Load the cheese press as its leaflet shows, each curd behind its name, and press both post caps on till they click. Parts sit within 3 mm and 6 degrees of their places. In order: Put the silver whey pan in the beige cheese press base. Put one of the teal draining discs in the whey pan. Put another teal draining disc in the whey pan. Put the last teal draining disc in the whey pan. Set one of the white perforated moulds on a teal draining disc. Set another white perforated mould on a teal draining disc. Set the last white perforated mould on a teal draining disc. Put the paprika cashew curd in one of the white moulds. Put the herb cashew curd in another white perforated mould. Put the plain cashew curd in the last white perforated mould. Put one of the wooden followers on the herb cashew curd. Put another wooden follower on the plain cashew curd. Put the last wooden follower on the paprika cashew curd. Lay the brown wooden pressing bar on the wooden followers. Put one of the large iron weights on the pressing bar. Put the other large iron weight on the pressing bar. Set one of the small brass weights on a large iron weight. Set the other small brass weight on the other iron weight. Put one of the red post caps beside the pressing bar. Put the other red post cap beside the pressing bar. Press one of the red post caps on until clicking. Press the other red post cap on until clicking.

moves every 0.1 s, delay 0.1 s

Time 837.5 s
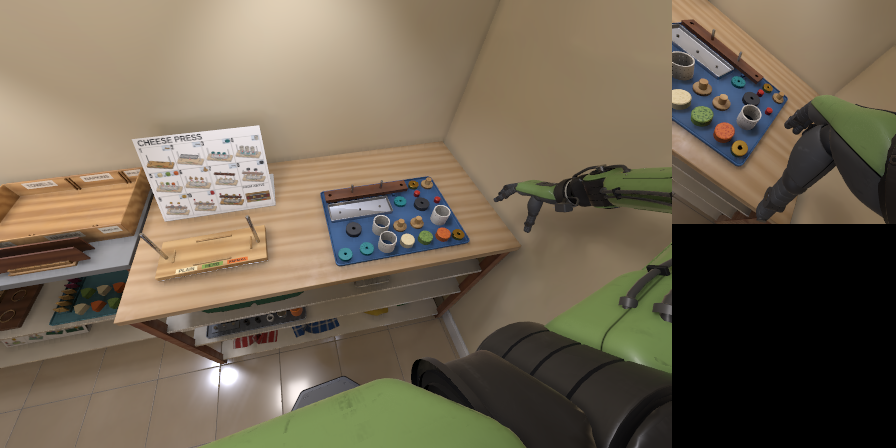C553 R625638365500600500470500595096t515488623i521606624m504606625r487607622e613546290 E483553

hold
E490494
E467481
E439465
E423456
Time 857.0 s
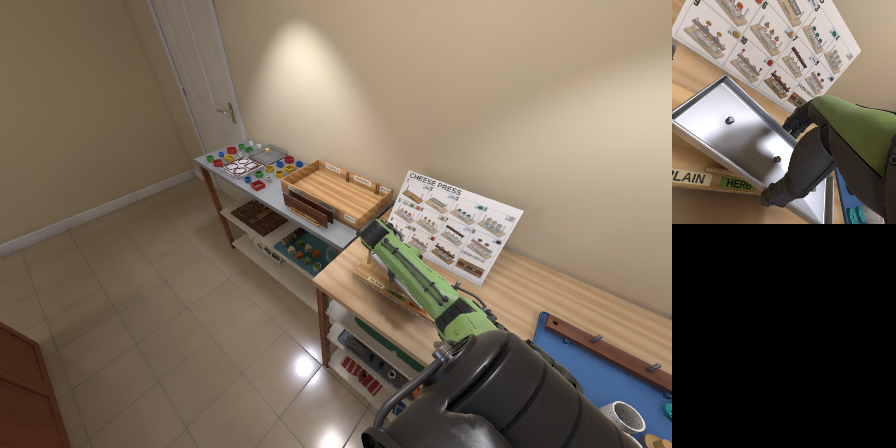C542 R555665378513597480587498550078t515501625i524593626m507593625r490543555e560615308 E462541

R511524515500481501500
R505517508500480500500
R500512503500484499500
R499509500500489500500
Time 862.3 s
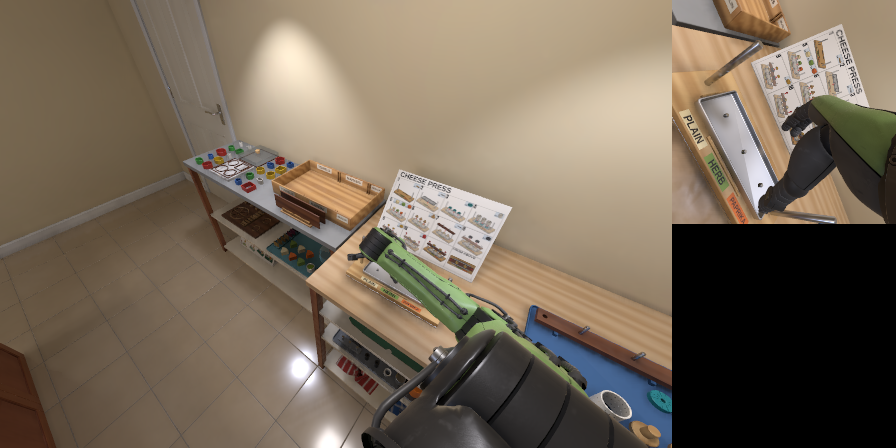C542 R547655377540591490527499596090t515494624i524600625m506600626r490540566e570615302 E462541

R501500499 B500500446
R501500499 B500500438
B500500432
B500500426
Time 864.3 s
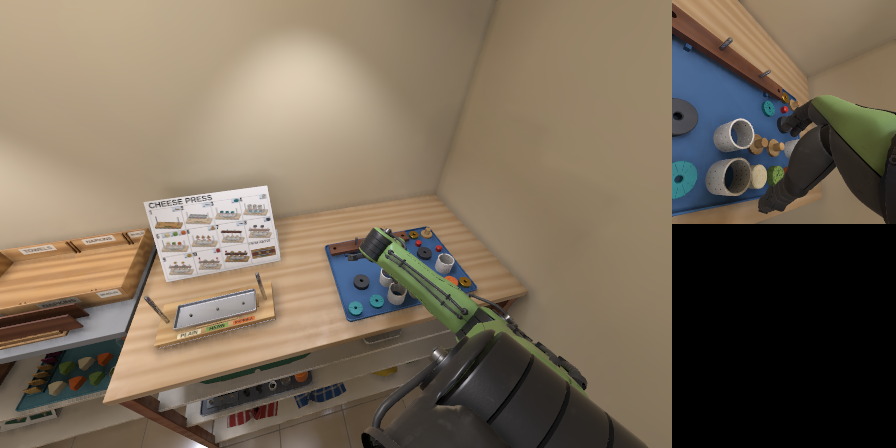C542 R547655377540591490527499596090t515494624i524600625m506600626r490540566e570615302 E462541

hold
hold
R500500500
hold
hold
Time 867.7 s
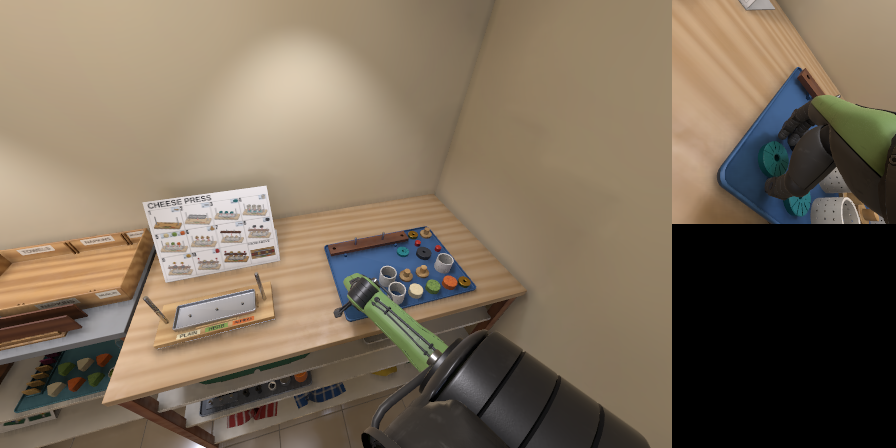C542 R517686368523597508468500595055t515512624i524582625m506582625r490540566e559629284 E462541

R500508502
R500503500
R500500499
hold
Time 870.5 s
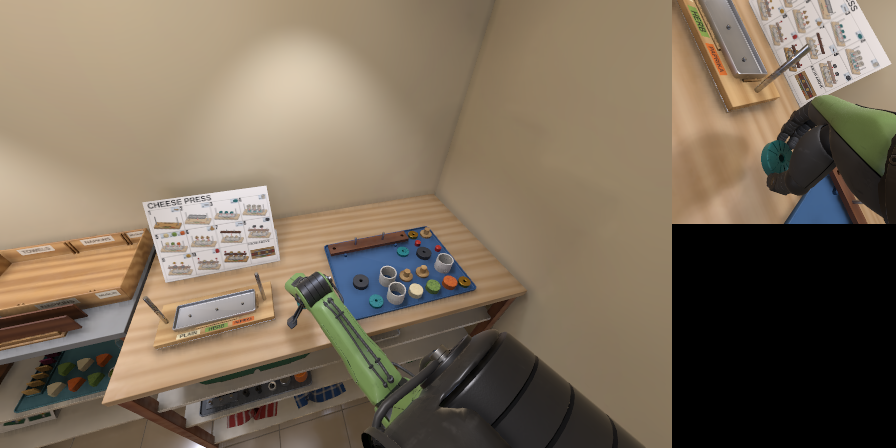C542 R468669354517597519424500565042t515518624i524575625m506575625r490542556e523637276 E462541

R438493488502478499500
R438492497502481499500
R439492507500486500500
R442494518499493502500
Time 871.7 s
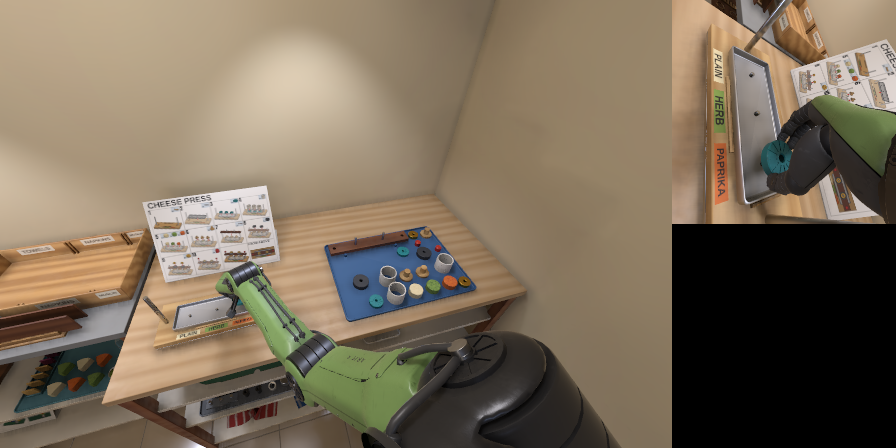C542 R422675362510597522408500539042t515518624i524575625m506575625r490542556e490621291 E462541

hold
R501501500
R501504500
R500507501500501501500
R500508501
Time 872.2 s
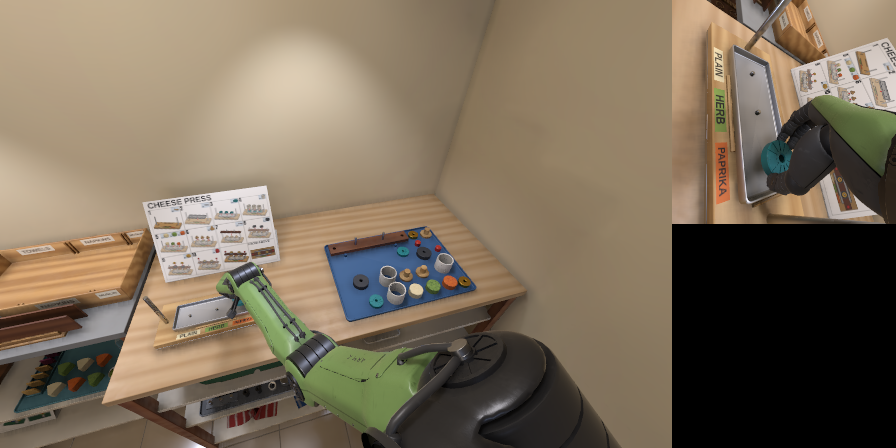C542 R422676362510597523408500539042t515518624i524575625m506575625r490542556e491621292 E462541

R500509500
R500510500
R500511500500500500500
R500507500
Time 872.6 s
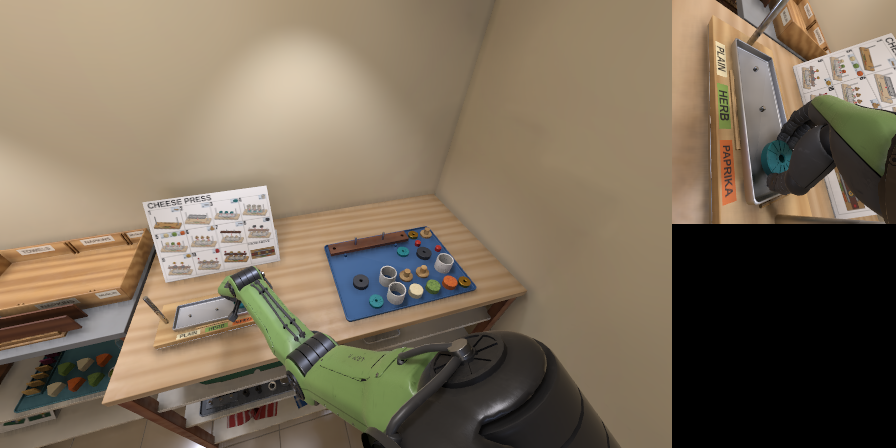C542 R422680362509597523408499540042t515518624i524575625m506575625r490542556e490621292 E462541

hold
hold
Rt500511498i500495499m500494498r500501500
Rt500504500i500498500m500498500
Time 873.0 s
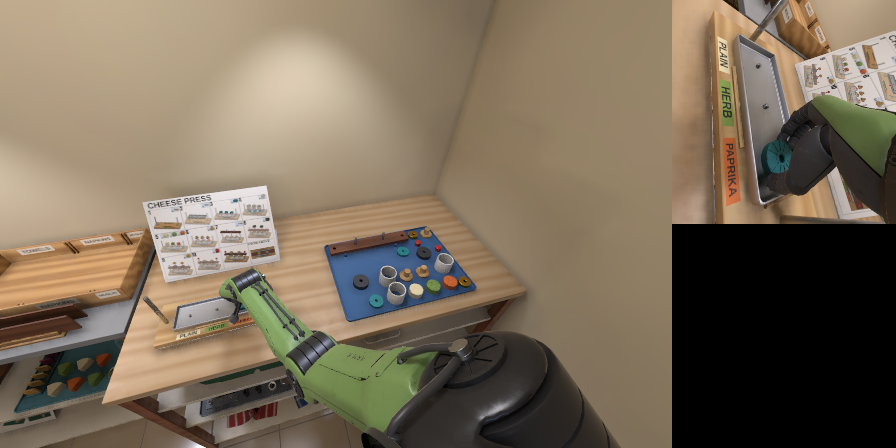C542 R422681362509597523408499540042t515518624i524575625m506575625r490542556e490621292 E462541

Rt500499500i500501500m500501500r500499500
Rt500498500i500502500m500502500r500499500
Rt500497500i500504500m500503500
Rt500496500i500504500m500504500
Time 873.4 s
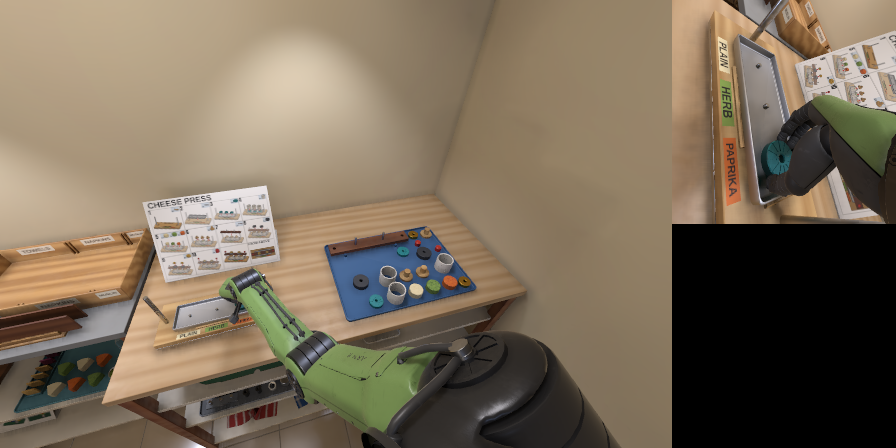C542 R422681362509597523408499540046t515516624i524577625m506577625r490542556e490621292 E462541

Ri500504500m500504500r500499504
Rm500503500r500499505
Rr500500507
Rr500499506
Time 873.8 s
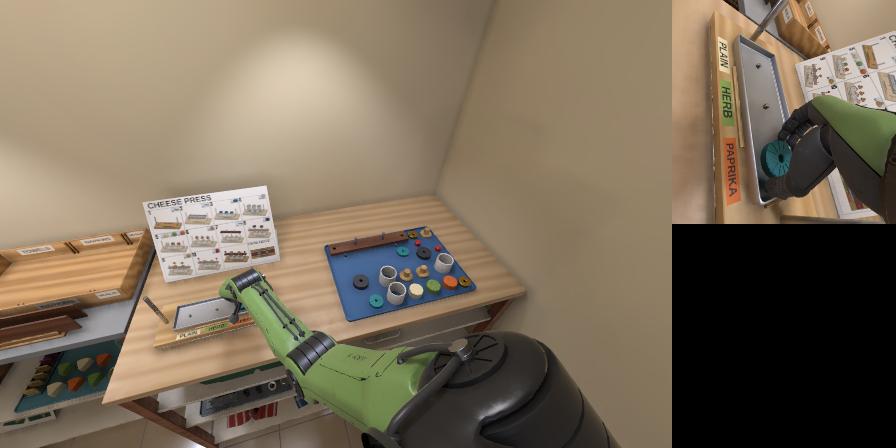C542 R422681362509597523408499540054t515512624i524581625m506581625r490541560e490621292 E462541

R500498500
R500490500
R501480499500499500500r500500501
R506472496503497500500
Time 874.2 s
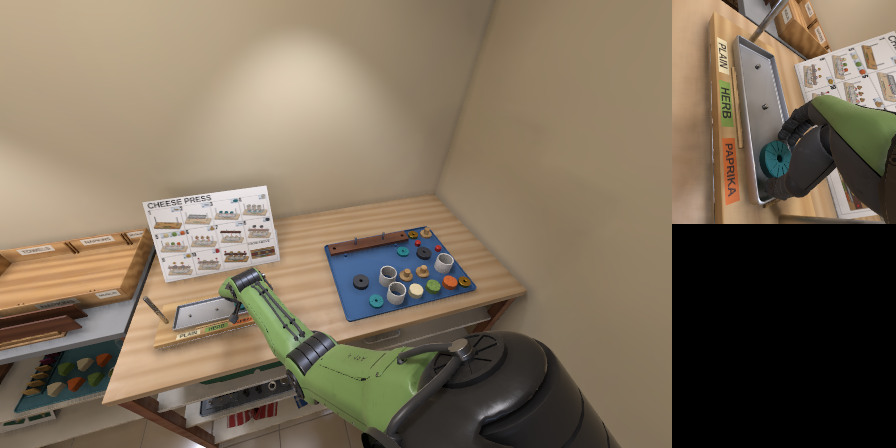C542 R422679362509597523408499540054t515512624i524581625m506581625r490540565e491622291 E462541

R513469491507494499500
R528476483509492497500
R543485477509492495500
R555495478506497494500
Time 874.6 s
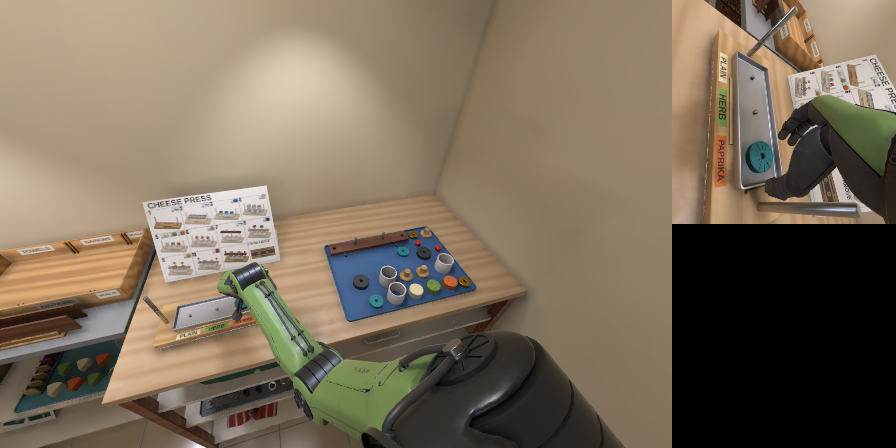C542 R430668357509594533405498531054t515512624i524581625m506581625r490540566e499630280 E462541

R560499485501505496500
R560501495496514499500
R557502504493521501500
R554502509493525503500
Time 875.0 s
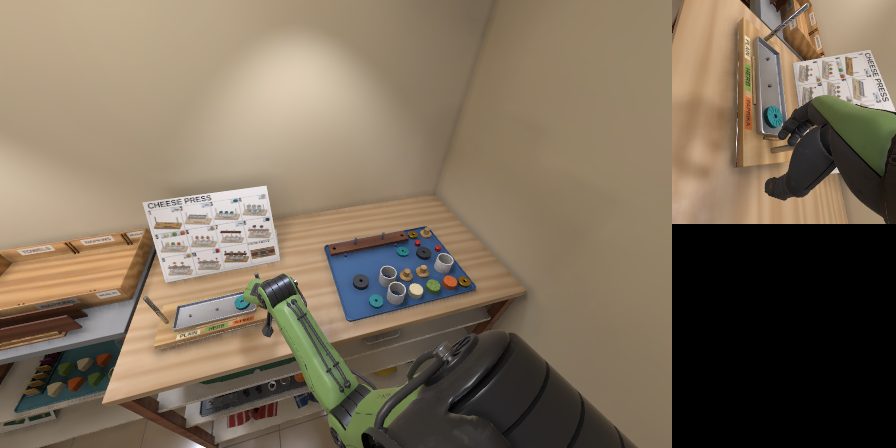C542 R454667352516594532409501541054t515512624i524581625m506581625r490540566e516636275 E462541

R551502511493526504500
R550501512494526503500
R550500513495525503500
R550500514496526503500
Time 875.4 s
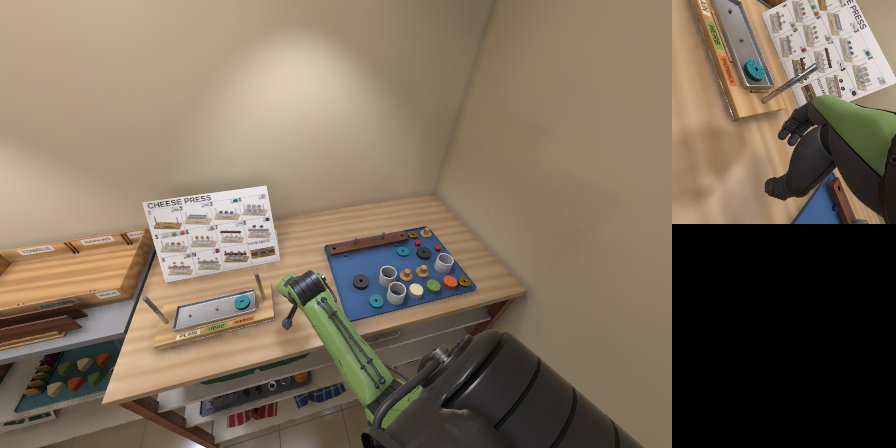C542 R475667356520597516430503571054t515512624i524581625m506581625r490540566e532636279 E462541

R551501513497526502500
R553501513498526501500
R553501513498526501500
R553500513499527501500
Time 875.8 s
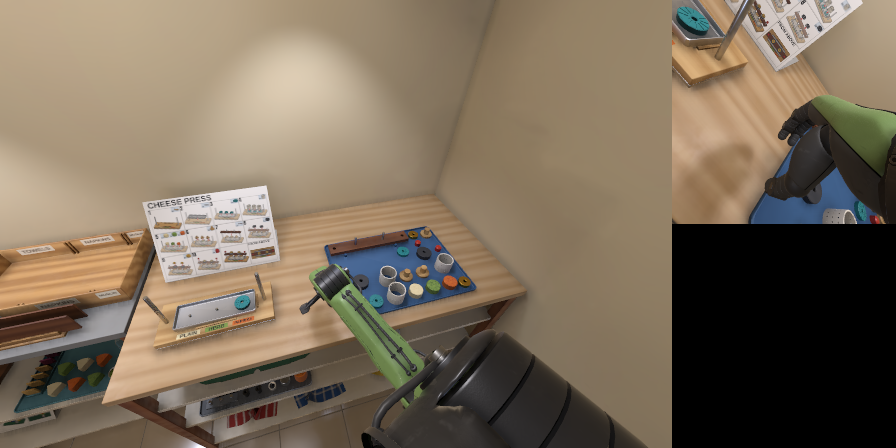C542 R497668360520598504461504592054t515512624i524581625m506581625r490540566e548632284 E462541

R553500513500527500500
R553502512502526500500
R552504511502526500500
R548508509503526502500
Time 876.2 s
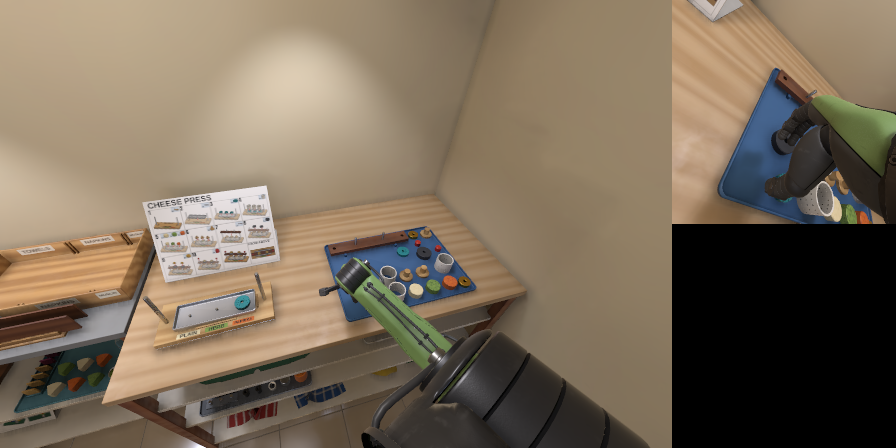C542 R518669365519598497498503600054t515512624i524581625m506581625r490540566e562626289 E462541

R541512508504524504500
R529521505503515504500
R516528503502504504500
R506528500501496503500
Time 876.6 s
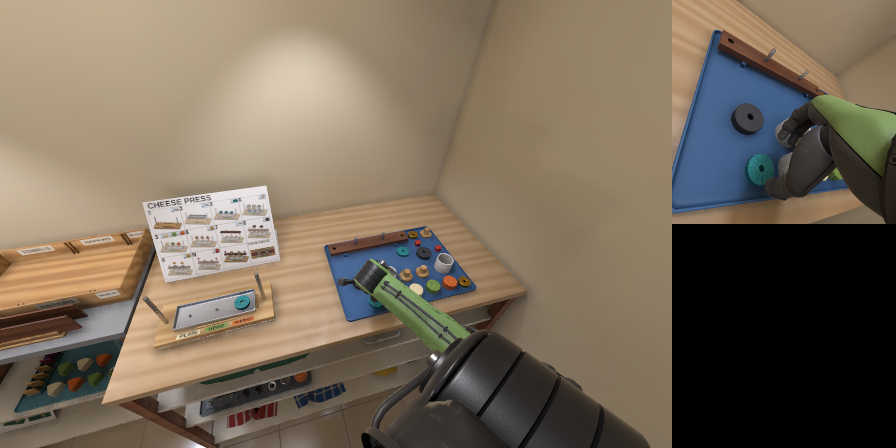C542 R533676368513599496525500597054t515512624i524581625m506581625r490540566e568623288 E462541

R502521499501493501500
R500511499500495500500
hold
hold
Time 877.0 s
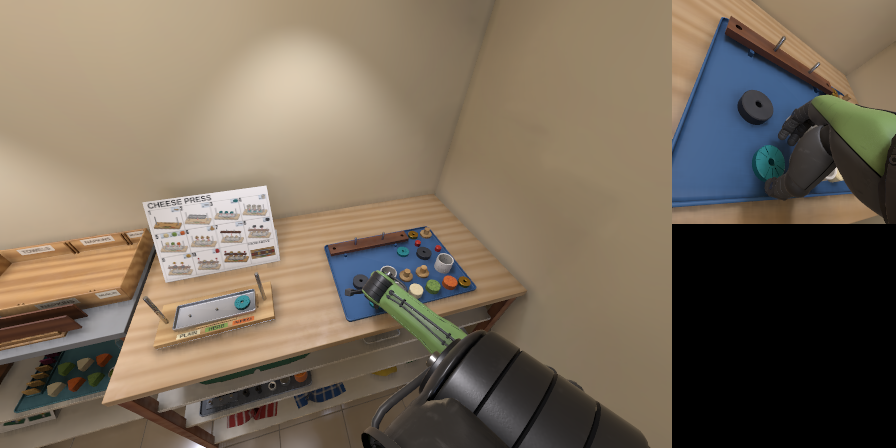C542 R534684368512599498519500598054t515512624i524581625m506581625r490540566e569624286 E462541

hold
hold
R500504500500498500500t500501500i500499500
R500508500500496500500t500506500i500497500m500497500r500500499
R500510500500495500500t500501500i500499500m500499500r500500501
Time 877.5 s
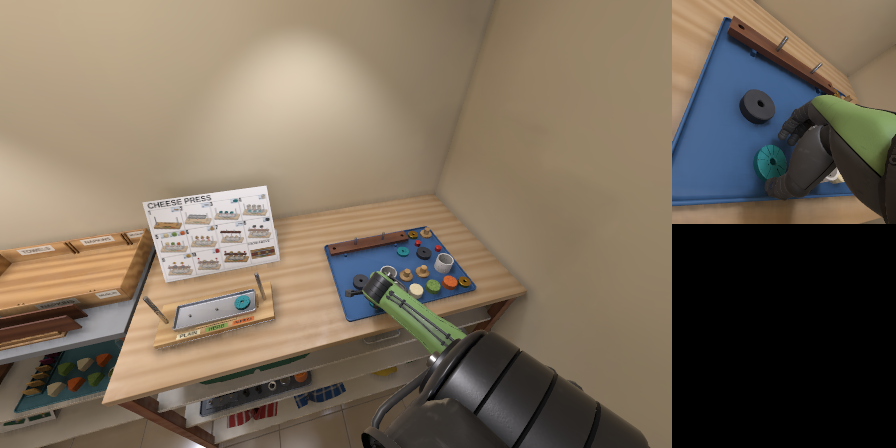C542 R533685368512599498516500599052t515513624i524580625m506581625r490540566e569624286 E462541

R499508500500496500500r500500501
R499505500500497500500
hold
R500501501500500500500
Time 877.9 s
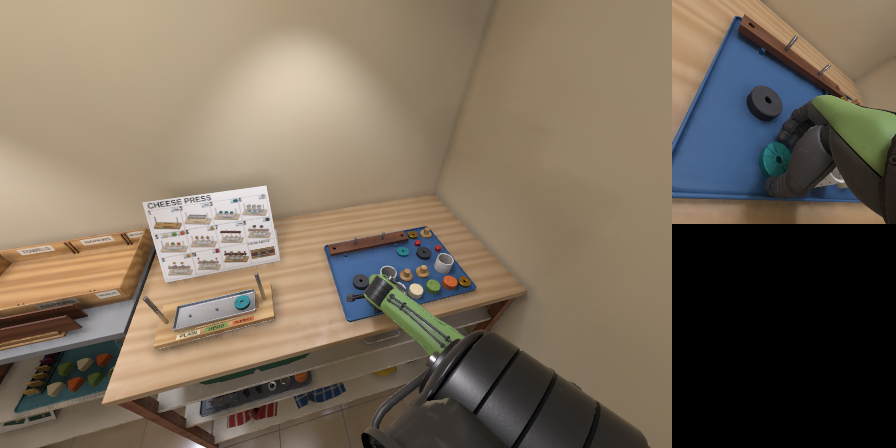C542 R533687368512599499512500599052t515513624i524580625m506580625r490540566e568624285 E462541

R501501502
R500502503
R500503503500499500500
R500503502
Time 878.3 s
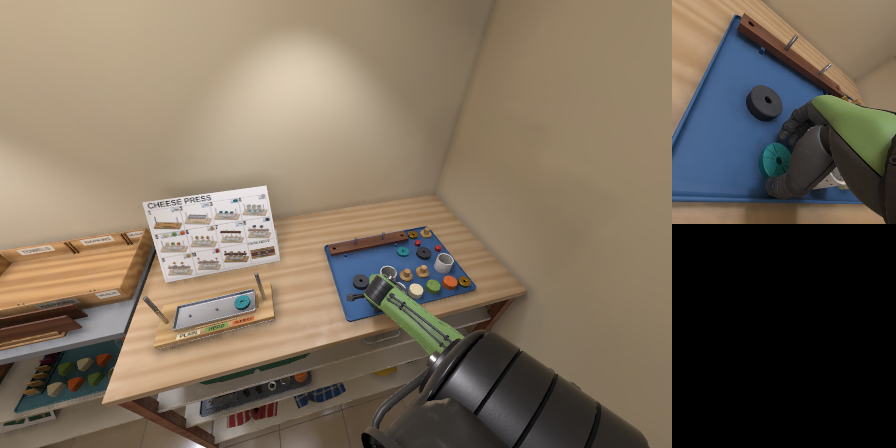C542 R533688369512599499511500599052t515513624i524580625m506580625r490540566e567625286 E462541

hold
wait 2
Rt500505500i500495500m500495500
hold
Rt500505500i500495500m500495500
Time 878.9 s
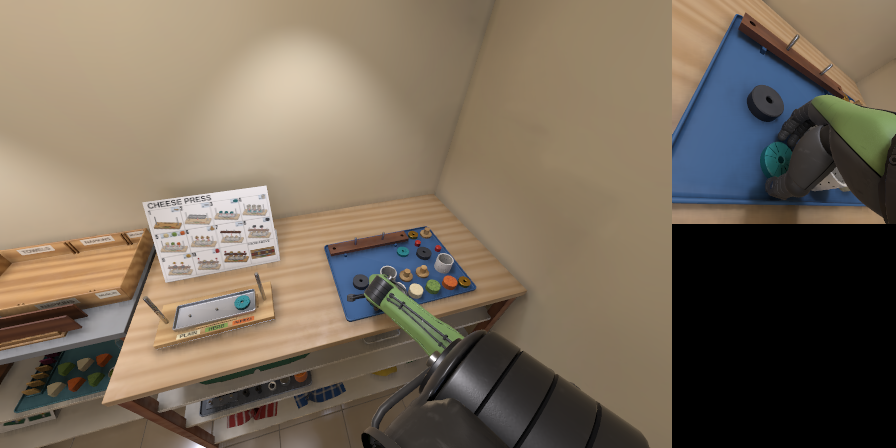C542 R533689369512599499511500599048t515515624i524577625m506578625r490540566e567625286 E462541

Rt500499500i500498500m500495500
Rt500503500m500498500r500500499
Rt501510499i499496500m500497499r500500497
Rt501517497i499494499m500495498
Rr500500497
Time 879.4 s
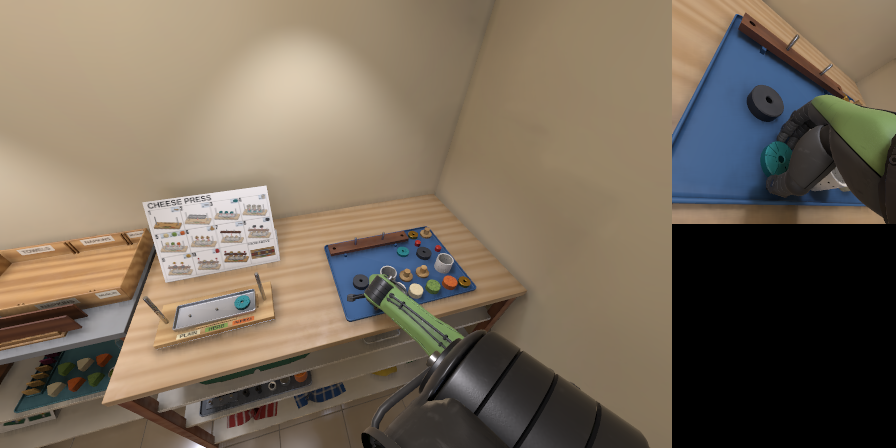C542 R534689369512599499511500599044t515517624i524575626m506575625r490540565e567625286 E462541

R500495500500502500500t501515497i499491498m500492498r500500497
R500486500500506500500t501514498r500500497
R495474500500506499500r500500497
R486462499499503496500r500501497
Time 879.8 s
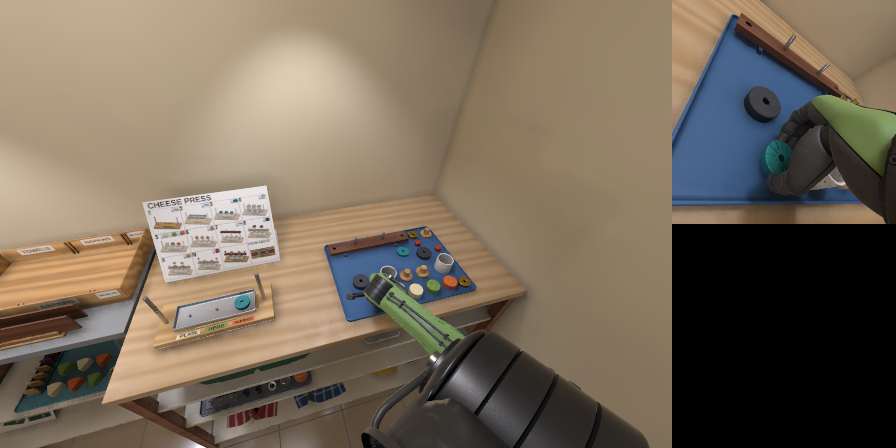C542 R534685369512599498516500599042t515517624i524575625m506575625r490540561e568624287 E462541

R475454498498498496500
R465453496498494497500t501516497r500501497
R457455494498491499500
R453458493499489501500
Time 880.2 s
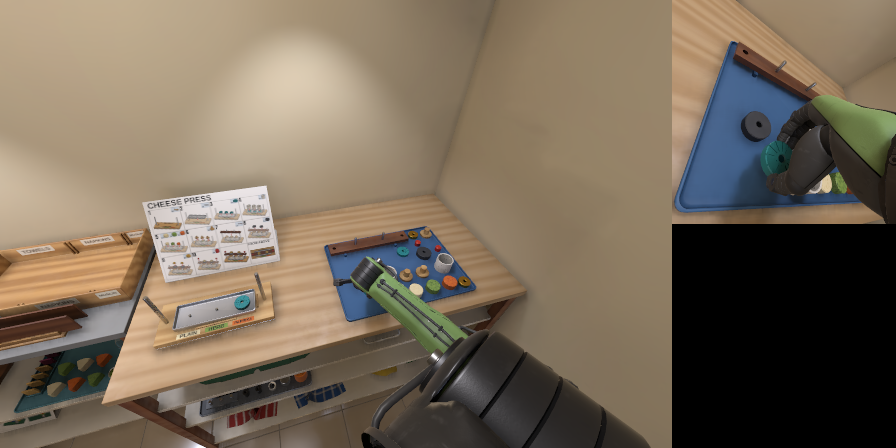C542 R523667368517599497512501599042t515517624i524575625m506575625r490541557e561625291 E462541

R451460492499487502500r500501499
R450461491499485502500
R449462491499483502500
R449463491499482502500
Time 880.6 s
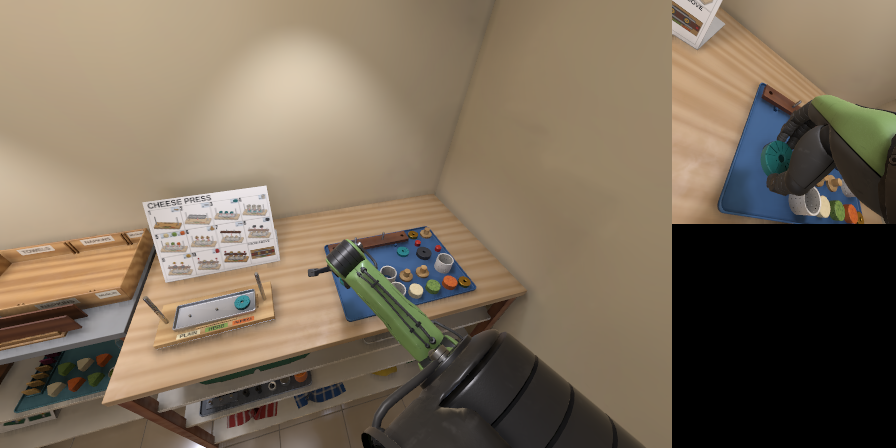C542 R502650365514599499492502600042t515517624i524575625m506575625r490542556e546629295 E462541

R448463490499482502500
R448463489499481502500
R449463489499480502500
R449464488499479501500
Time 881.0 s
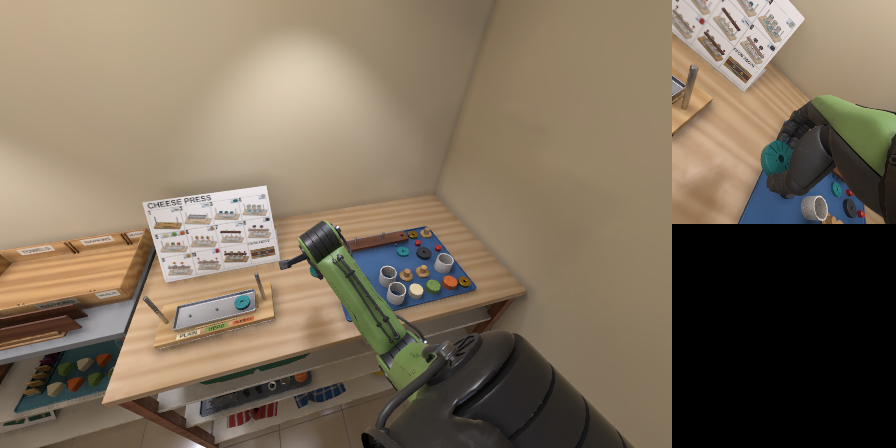C542 R481634361512599501465503594042t515517624i524575625m506575625r490542556e525628298 E462541

R449464488500478501500
R449464487500478501500
R449463486501478502500
R449463486502478502500
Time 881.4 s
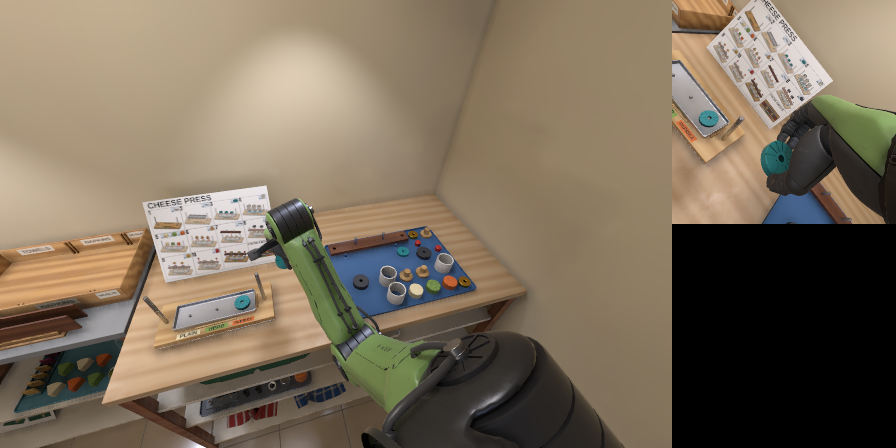C542 R460619356510599504438503578042t515517624i524575625m506575625r490542556e502622300 E462541

R450464485503478502500
R450464484504478503500
R452465484505479503500
R456467485505481502500
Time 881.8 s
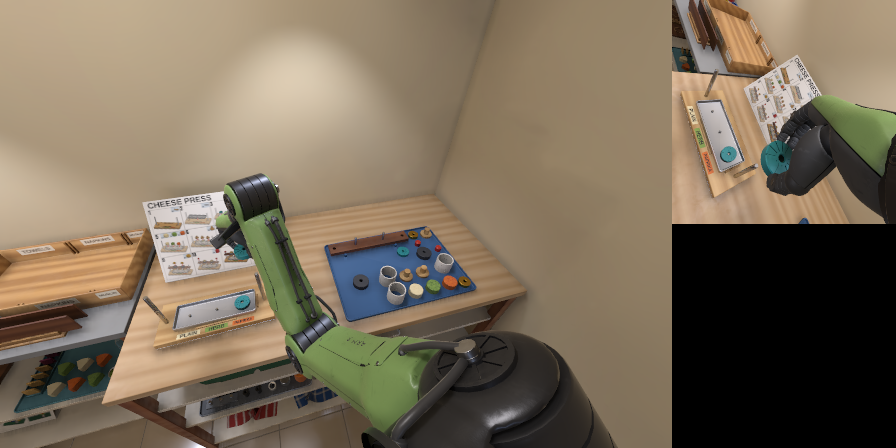C542 R439604350504599512416497555042t515517624i524575625m506575625r490542556e483612299 E462541

R464473487504484501500
R474481489503488500500
R485489493502493500500
R494495497
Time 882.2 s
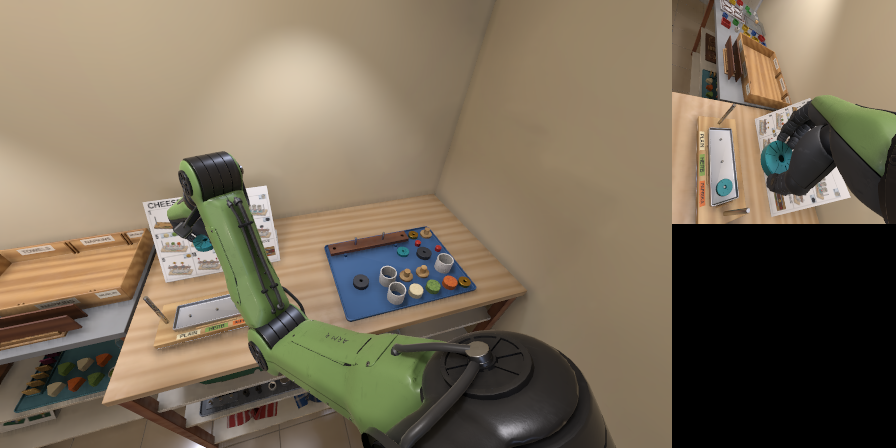C542 R426594346501598518407494535042t515517624i524575625m506575625r490542556e474604298 E462541

hold
hold
R500501499500500500500
R499502499
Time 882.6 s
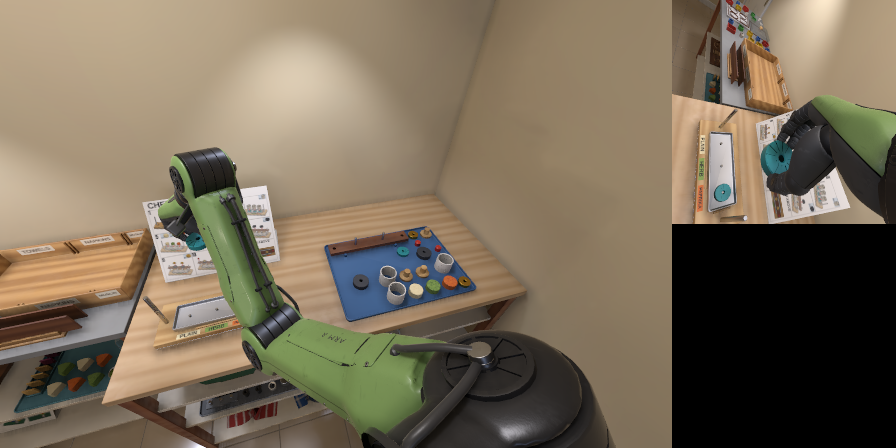C542 R425593345500598518406494534042t515517624i524575625m506575625r490542556e474604297 E462541

R500506500e500506500
R500510500t500515497i500492499r500501500e500511501
R500515500e500515501
R500518500e500518500
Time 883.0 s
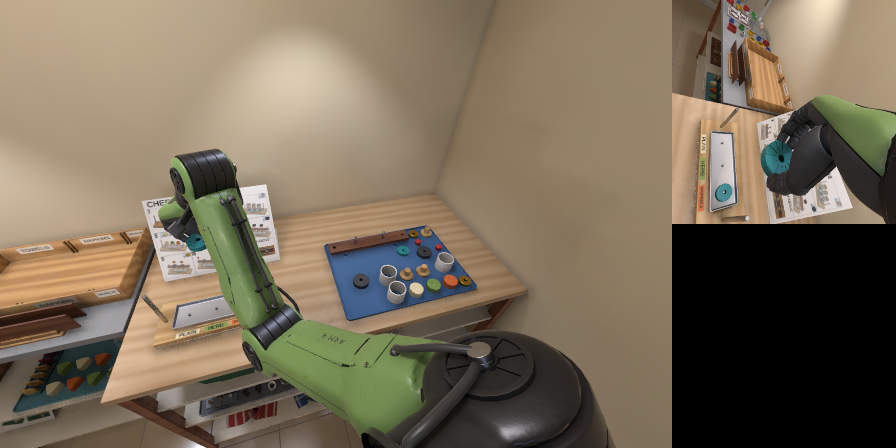C542 R425593345500598518406494534042t515517624i524575625m506575625r490543556e474605298 E462541

R500523500e501522499
R500526500e501524498
R500524500e501523499
R500523500e500522500
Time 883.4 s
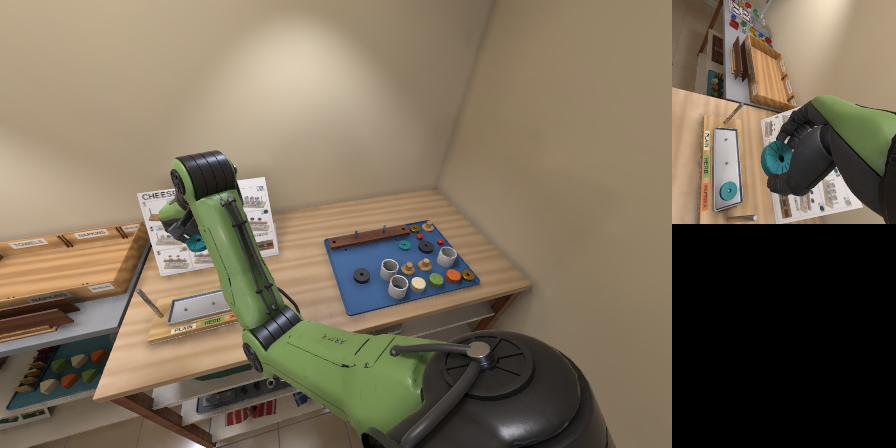C542 R425595345500598518406494534042t514517624i525574625m507575625r490543556e475607297 E462541

R500521500e500521500
R500521500e500521500
R500521500e500521500
R500520500e499521501
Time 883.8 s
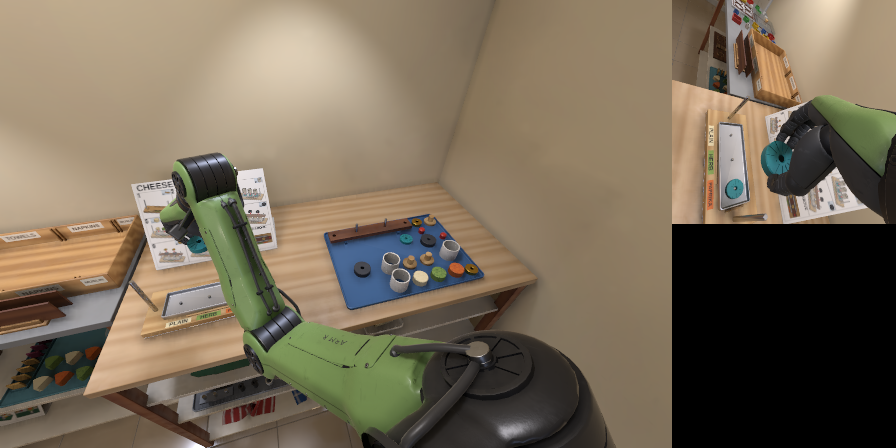C542 R425595345500598518406494534042t514517624i525574625m507575625r490543556e475607297 E462541

R500520500e499521501
R500522500t502516498m499493498e500522500
R500522499e500522500
R500522499e500522500
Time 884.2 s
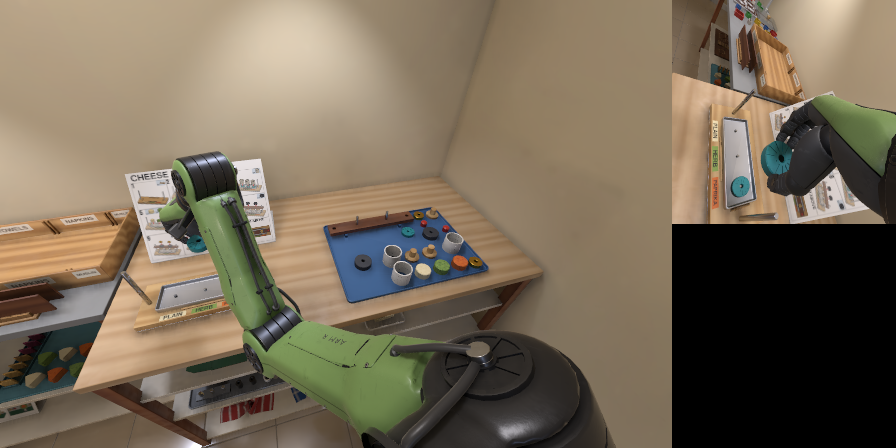C542 R425595345500598518406494534042t515517624i525574625m506575625r490543556e475607297 E462541

R500522500e500522500
R500522500e500521500
R500521500e500521500
R500521500e500521500
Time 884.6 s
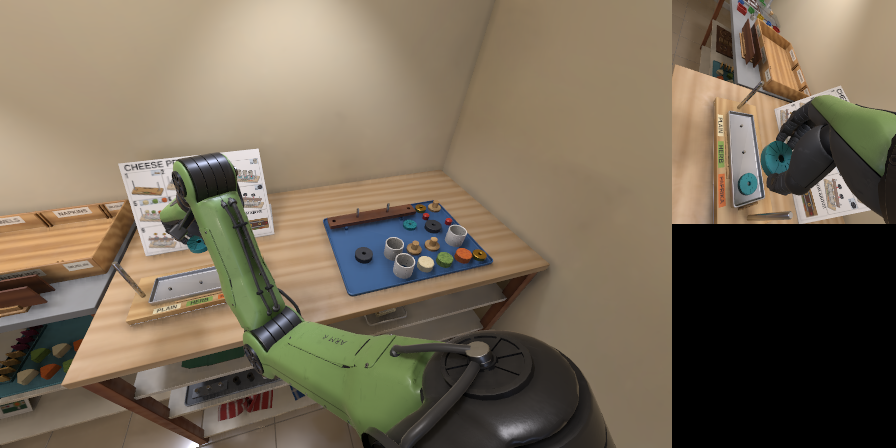C542 R425595345500598518406494534042t515517624i525574625m506575625r490543556e475607297 E462541

R500520500e500521500
R500519500e499520501
R500522500e500522500
R500523500e500522500
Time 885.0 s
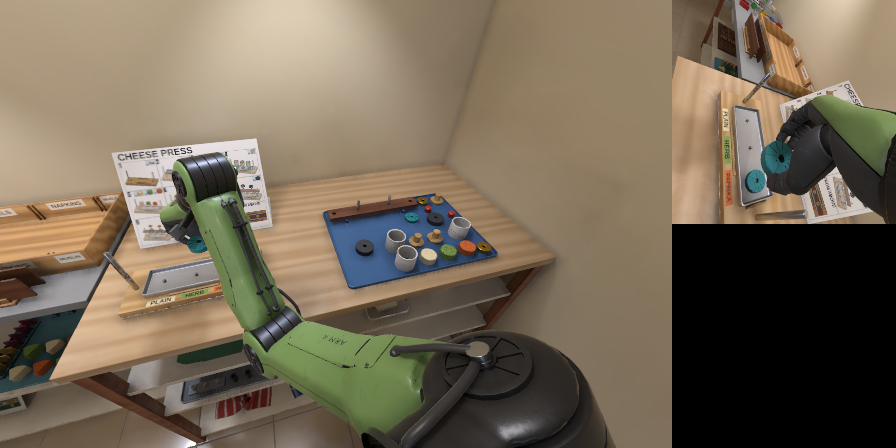C542 R425594345500598518406494534042t515517624i525574625m506575625r490543556e474607297 E462541

R500522499e500522500
R500521499e499521500
R499522500e500522500
R500521500e500521500
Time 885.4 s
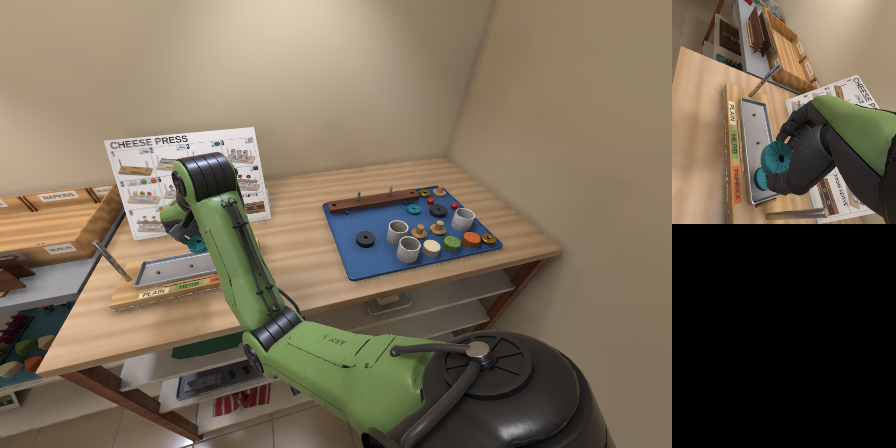C542 R425595345500598518406494534042t515517624i525574625m506575625r490543556e475607297 E462541

R500521500e500521500
R500520500e500521500
R500520500e500521501
R500518500e499519502
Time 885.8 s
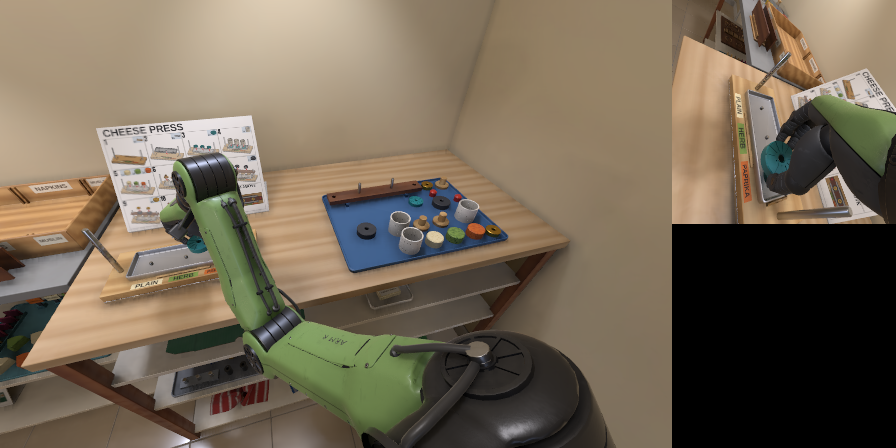C542 R425595345500598518406494534042t515517624i525574625m506575625r490543556e474606297 E462541

R500514500e498517503
R500510500e498511502
R500506499
R500502499
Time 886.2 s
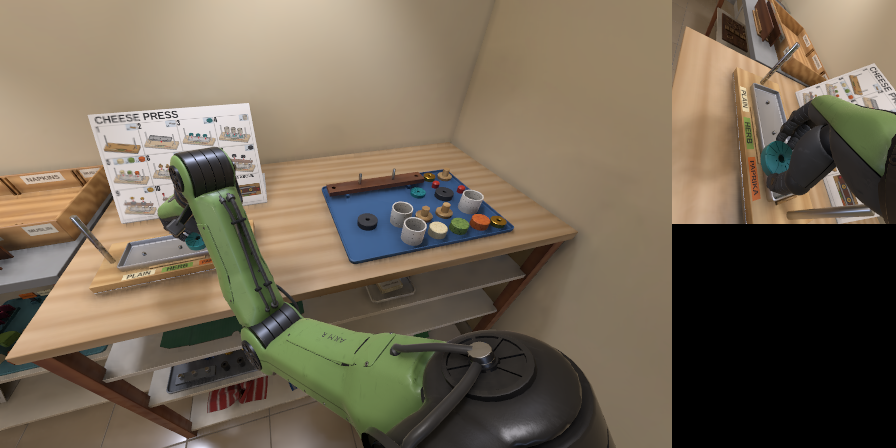C542 R425592345500598518406494534042t515517624i525574625m506575625r490543556e474604298 E462541

hold
hold
hold
R491502505
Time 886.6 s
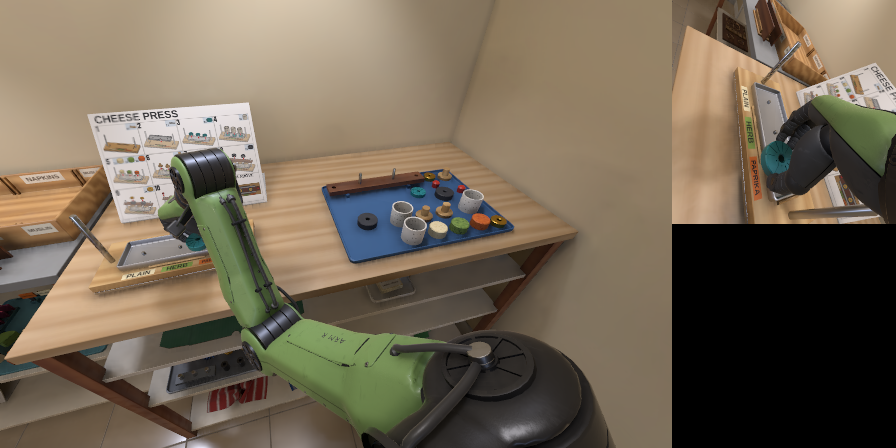C542 R425593345500598518406494534042t515517624i525574625m506575625r490543556e474604297 E462541

R482504510499500499500
R470507516497500498500
R462509520496501498500
R459510521497501498500
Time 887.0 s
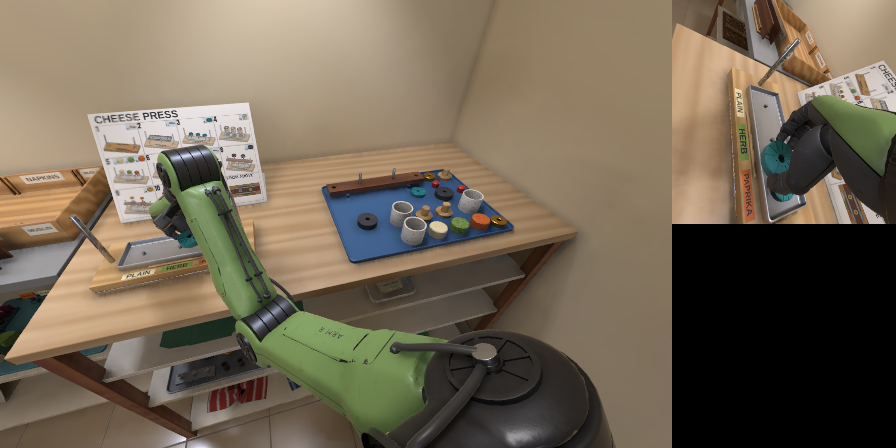C542 R414596351503599514406498535042t515517624i525574625m506575625r490543556e471598300 E462541

R463511519498501499500
R475513512499501500500
R487514506499501500500
R496510502
